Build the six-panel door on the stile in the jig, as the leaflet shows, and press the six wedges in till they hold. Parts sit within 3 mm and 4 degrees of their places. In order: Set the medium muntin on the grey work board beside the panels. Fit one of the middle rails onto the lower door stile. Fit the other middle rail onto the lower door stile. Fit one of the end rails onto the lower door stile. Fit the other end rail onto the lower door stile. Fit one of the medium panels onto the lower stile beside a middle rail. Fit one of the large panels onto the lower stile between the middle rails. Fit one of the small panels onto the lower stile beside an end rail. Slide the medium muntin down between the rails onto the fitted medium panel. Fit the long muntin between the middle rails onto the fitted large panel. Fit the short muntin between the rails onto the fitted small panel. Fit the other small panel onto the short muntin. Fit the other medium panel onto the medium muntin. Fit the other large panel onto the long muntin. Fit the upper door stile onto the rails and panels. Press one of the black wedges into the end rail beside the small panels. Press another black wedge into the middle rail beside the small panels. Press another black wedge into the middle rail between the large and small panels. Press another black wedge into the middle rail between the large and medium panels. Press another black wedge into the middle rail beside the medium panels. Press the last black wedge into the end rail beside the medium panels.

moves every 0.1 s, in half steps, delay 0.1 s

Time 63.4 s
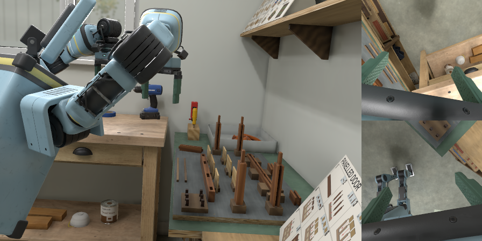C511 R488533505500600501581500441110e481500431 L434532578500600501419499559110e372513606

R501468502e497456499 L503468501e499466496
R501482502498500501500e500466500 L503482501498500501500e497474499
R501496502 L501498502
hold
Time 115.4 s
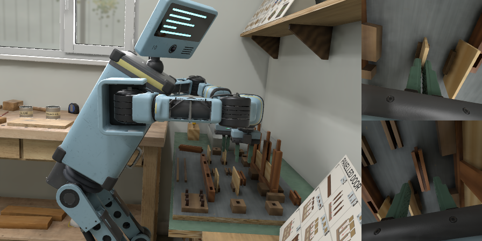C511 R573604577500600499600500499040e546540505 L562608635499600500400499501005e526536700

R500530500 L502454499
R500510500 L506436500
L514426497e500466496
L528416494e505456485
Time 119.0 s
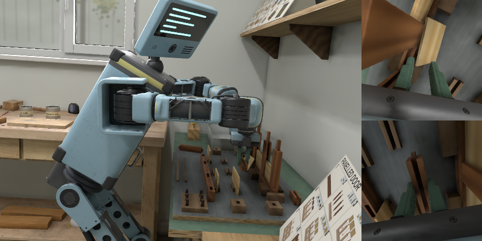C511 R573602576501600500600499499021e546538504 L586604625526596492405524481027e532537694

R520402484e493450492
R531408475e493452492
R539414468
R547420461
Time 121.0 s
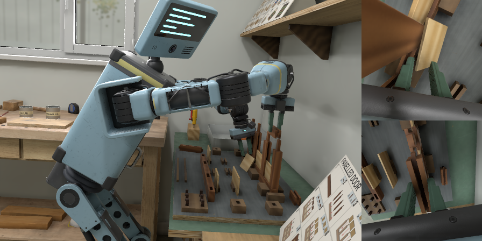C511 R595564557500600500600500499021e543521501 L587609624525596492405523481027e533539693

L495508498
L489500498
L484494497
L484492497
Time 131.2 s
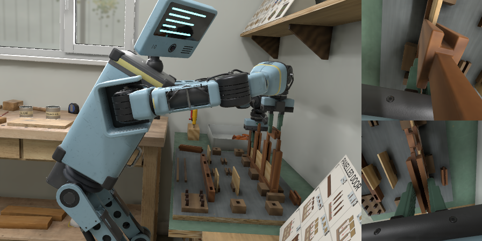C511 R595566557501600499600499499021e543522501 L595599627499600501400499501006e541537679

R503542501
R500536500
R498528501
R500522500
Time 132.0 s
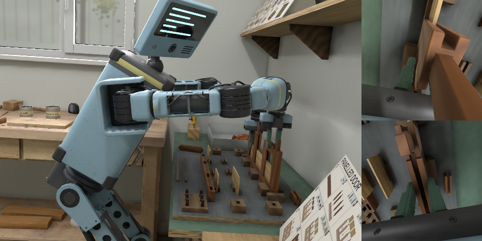C511 R595582557500600500600500499021e544530499 L595599627499600501400499501024e541537680

R500558500e500522496 L500458500500498500500
R500542500e501520497 L500434500500494500500
R500528500e502518499 L498416501500488500500
R500520500e499510498 L495404504500486500500e494450500
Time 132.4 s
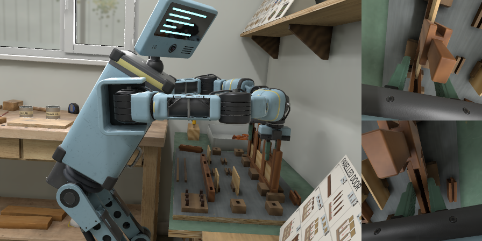C511 R595593557500600499600500499021e545535498 L595588627499600501400499497040e540533680

R500516500 L490404508500484500500e490450502
R500510500 L477426517500484500500e483460517
L465456526501484502500
L462480529500478500500
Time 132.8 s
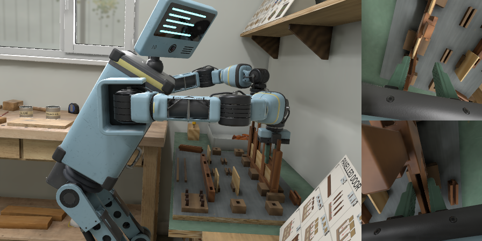C511 R595595557501600500600499499021e545537498 L591570629499600500401499485040e538523682

L458504531501470502500
L448520539500466500500
L435534548500464500500
L426542554501464502500
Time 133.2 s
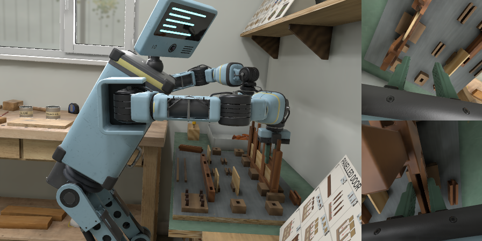C511 R595595557501600500600499499021e545536498 L581571637500600501407500463040e531523692

L422544555501466502500
L423544557500466500500
L423544557500466500500
L425544556498466501500e421524558
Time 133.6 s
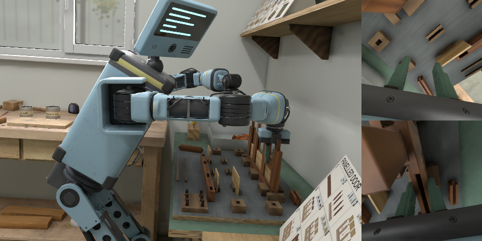C511 R595595557501600500600499499021e545536498 L564581650500600501420500440040e517528708

L424544554499464503500e419522552
L424544554501464502500
L423544557501466502500
L423544557500466500500
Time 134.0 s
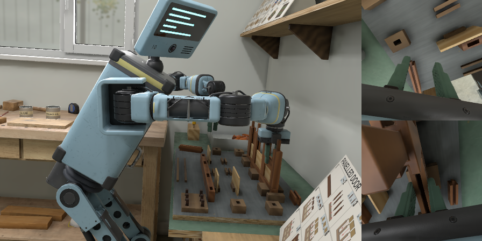C511 R595595557501600500600499499021e545537498 L546591662499600500439499420040e499534719

L425544556500466500500
L430542552500466500500
L436540546501468502500
L451542535501474502500
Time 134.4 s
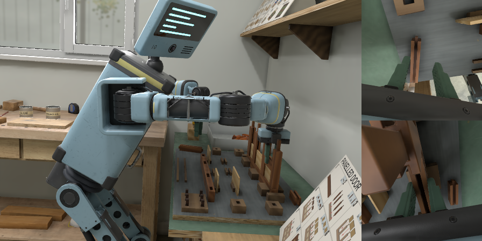C511 R595595557501600500600499499021e545537498 L530600674500600499462499407040e476541726

L471544524500484500500
L485542512502492499500
L495538504
L500524500
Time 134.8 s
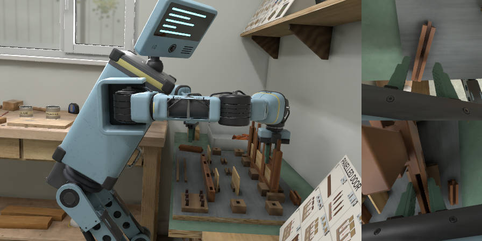C511 R595595557501600500600499499021e545537498 L524609678499600500473500404040e465543727

hold
hold
hold
hold
R500504500500500500514 L502516499
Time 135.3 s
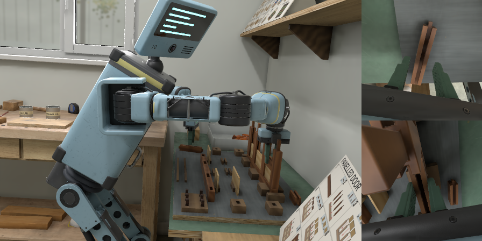C511 R595595557501600500600499499021e545537498 L524611678499600500473500404040e466543727

L502530499
L500536500
L500532500500498500460
L501520502
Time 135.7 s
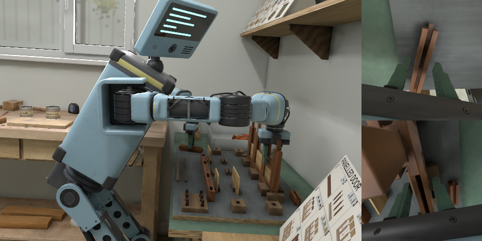C511 R595596557501600500600499499035e545537498 L524618678499600500473500404040e467544727

R500496500 L501508502
R500480500
R502462499
R510444492
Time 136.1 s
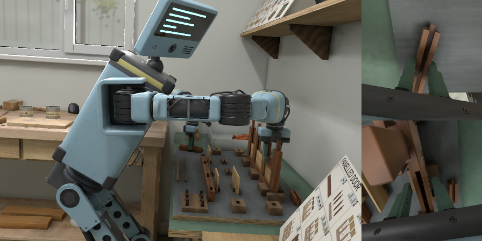C511 R595593557501600500600499499035e545536498 L524619678499600500473500404021e468544727

R520432484
R537428469
R552434457 L500500500
R552442457 L500484500500502500500
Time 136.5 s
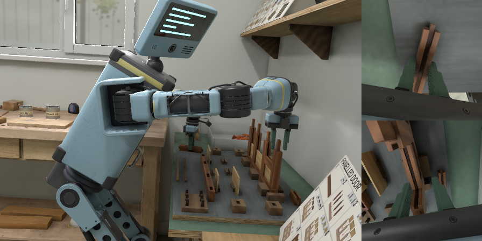C511 R601578552501600500600499499035e544530499 L524619678499600500473500404021e468544727

R542452465 L501462497
R527476475e501482519 L508440488500504500500e497498499
R516500485 L519428478500510500500
R511506494 L530438465501520502500
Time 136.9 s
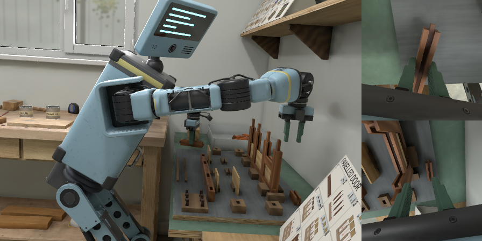C511 R609570545500600500600500499035e544526504 L525609677500600500471500404021e467543727

L539456455501528502500
L549462443498530501500
L557460431498530501500
L562458427500530500500e609466467
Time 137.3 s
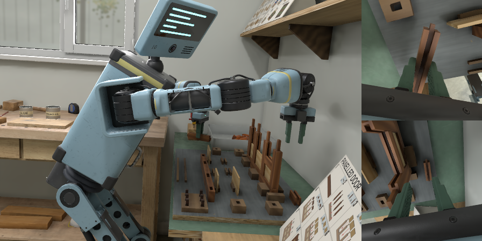C511 R610571544501600500600499499035e544526504 L535599666499600500452499412021e483540725

L562458427499532498500e602462459
L560460428499532498500e593466452
L560460428500530500500e589470447
L562458427500530500500e583472443
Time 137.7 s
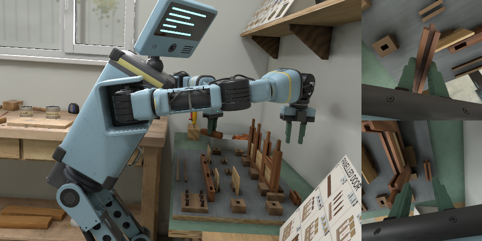C511 R610571544501600499600499499035e544526504 L548590650499600500432500427021e505533716

L562460427500530500500e575472439
L560460428499530498500e568472436
L560458428499530498500e564476431
L560458428499530498500e557474429
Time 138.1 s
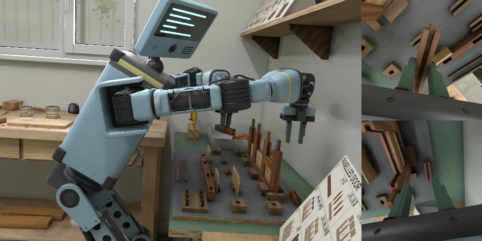C511 R610570544501600500600499499035e544526504 L562581634499600501417500444021e523526702

L561460430500530500500
L561460430500530500500
L560460428500530500500
L560460428499530498500
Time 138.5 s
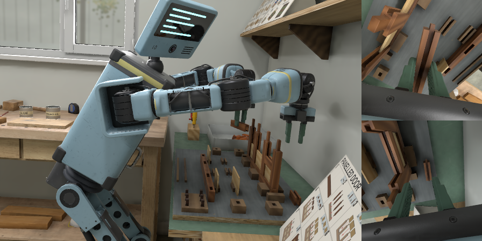C511 R610571544501600500600499499035e544526504 L576572618499600501406499465021e535522685

L560460428499530498500
L561460430499530498500
L558464433499530498500
L545478449499524498500
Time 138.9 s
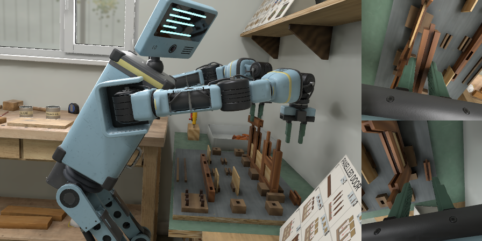C511 R610571544501600499600499499035e544526504 L589563602499600501401499488021e543519665

L528494468500518500500
L517512483500512500500
L509524490499506498500
L505518496
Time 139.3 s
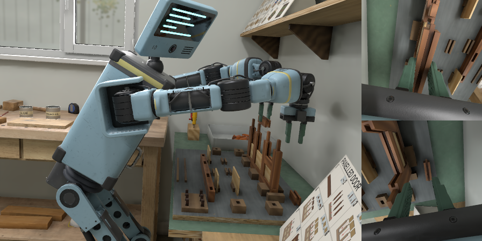C511 R610571544501600500600499499035e544526504 L595563595499600501400499500021e545519653

L502506499500502500500
hold
hold
L498512501
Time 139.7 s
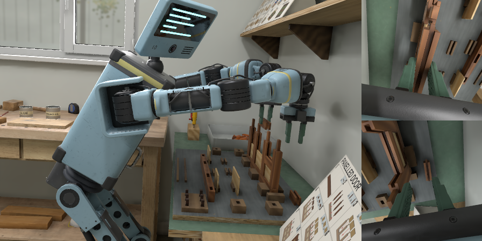C511 R610571544501600500600499499035e544526504 L595564595500600500400500501021e546520652

L498526501
L500540500
L500544500
L500538500
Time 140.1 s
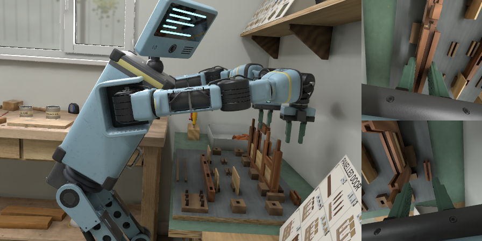C511 R610571544501600500600499499035e544526504 L595571595499600500400499501021e546522653

L500526500
L500522500
L500526500
L500538500e503510501
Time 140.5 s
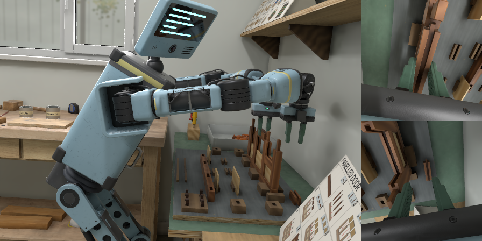C511 R610571544501600500600499499035e544526504 L595577595499600500400499501021e547526654

L500552500
L500558500
L500560500
L500544500
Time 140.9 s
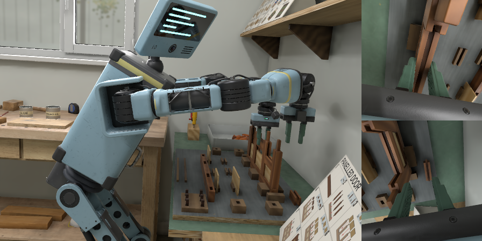C511 R610571544501600500600499499035e544526504 L595589595499600500400499501021e547530655

L500528500
L500520500
L500518500
L500510500
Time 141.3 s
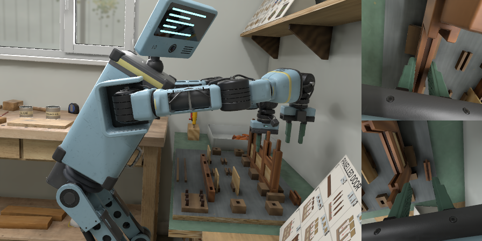C511 R610571544501600500600499499035e544526504 L595595595499600501400499501021e548534655

hold
hold
R500486494 L500504500500498500514
R500474483 L500500500
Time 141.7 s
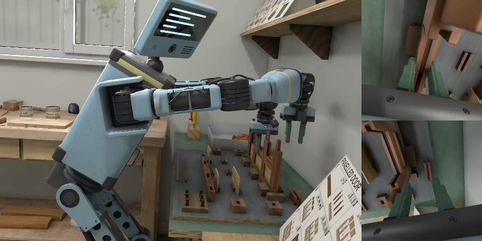C511 R610570544501600499600499499035e544526504 L595596595500600501400500501022e548535655

R500484461 L500486500500500500500
R499508441 L500470500
R500524421 L496458500
R500534408 L487454499
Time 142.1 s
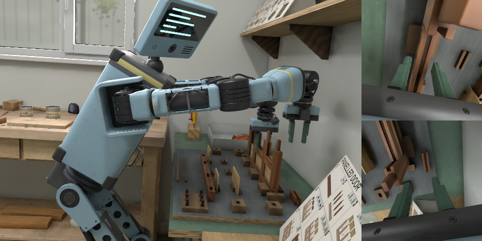C511 R610569534501600499600499499035e543525499 L595592595500600501400500501035e548533655

R500536404e482512436 L468460499
R500536404 L449470500
R499538413 L443482502
R498544426 L449490500
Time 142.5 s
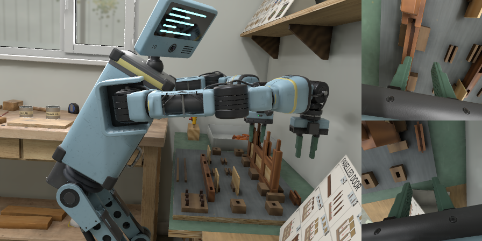C511 R610577513501600500600499499035e539528485 L587584595500600501400500501035e546528659

R499540453 L466502500
R500536478 L483512500
R502522495 L494512500
R500508500
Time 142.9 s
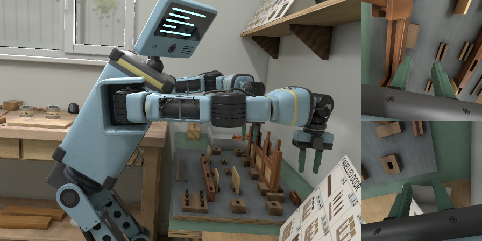C511 R610585504500600500600500499035e537534478 L580585595500600500400500501035e545528663

hold
hold
B500500501
B499500507
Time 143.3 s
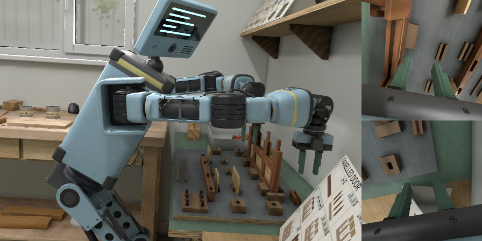C511 R610586504500600500600500499035e537534478 L580585595500600501400500501035e545528663

B497499518
B496499532
B494498544
B492498554
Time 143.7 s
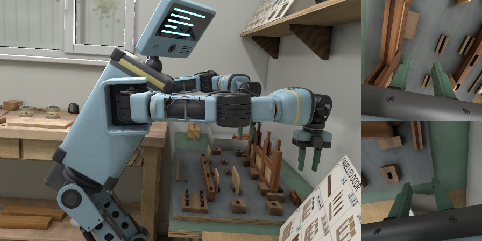C511 R613586515500600500600500506035e541534483 L577585604499600501400499494035e540528668

B491497563
B491497569
B490497572
L500500500 B490497573
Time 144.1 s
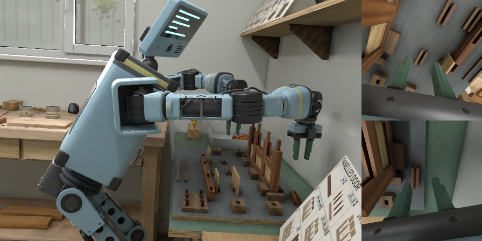C511 R619586548500600500597500526035e554534501 L566585628499600500403500474035e518528683

B490496573
B491496569
B491497563
B492498554
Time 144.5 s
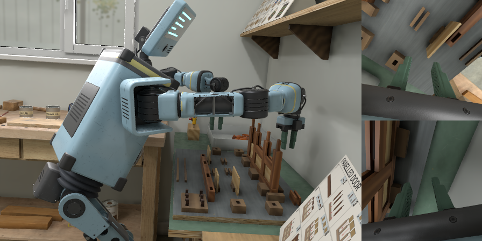C511 R618586584501600500589500546035e565534525 L549585651499600500411500454035e490528694

B494498544
B496499533
B498499520
hold
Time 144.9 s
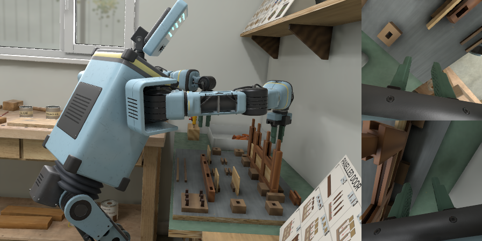C511 R613586605501600500582500557035e569534541 L537585662499600500418500443035e470528698

hold
hold
hold
R500496500500500500517
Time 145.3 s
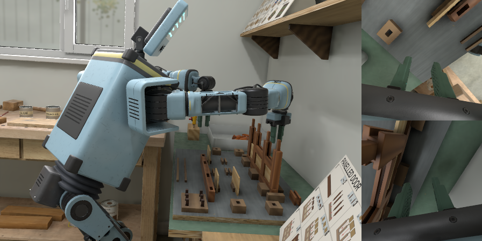C511 R613586605501600500582500557035e569534542 L537585662499600500418499443035e469528698

R500484494500502500500
R500470483500504500500
R500476461500510500500
R501490440500516500500
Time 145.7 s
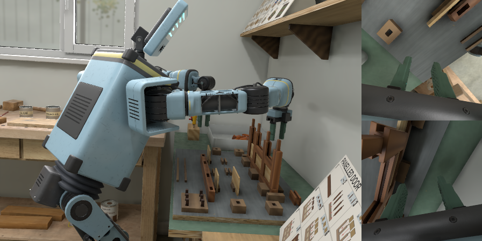C511 R613581603501600500583499555052e569533540 L537585662499600500418499443035e469528698

R503500418500522500500
R504504402500524500500
R502508392501524502500e491504403
R502508392499524503500e485502409
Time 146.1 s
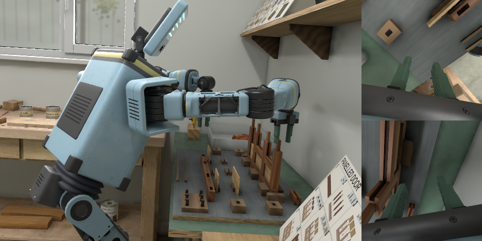C511 R614582584501600500591499541052e569533523 L537585662499600500418499443035e469528698

R503506394498524501500e481502415
R503506394500524500500
R501508395500524500500
R501510395498526501500
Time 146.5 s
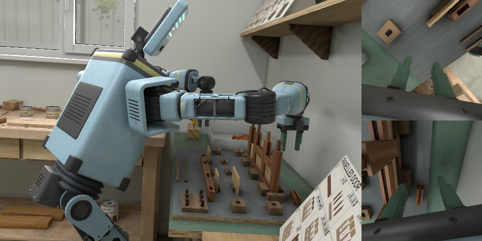C511 R614583560501600500597499523052e565534503 L537585662499600500418499443035e469528698

R503516401498530501500
R503526411501530502500
R502550426501522502500
R502574442500514500500
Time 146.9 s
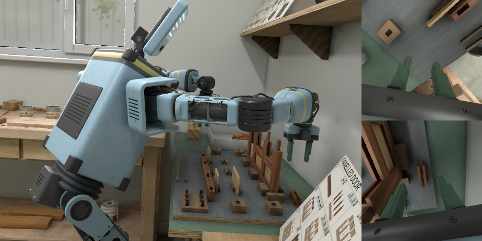C511 R615588539500600500600500501052e558537489 L537585662499600500418500443035e469528698

R501588463500510500500
R500590483500508500500e495514493
R500572496500506500500
R500548500499504498500
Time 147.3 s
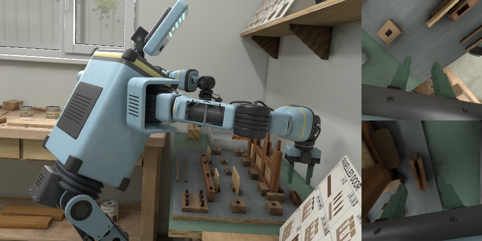C511 R615607532500600500600500494052e555541484 L537585662499600500418500443035e469528698

R500524500
hold
hold
hold
R500516500
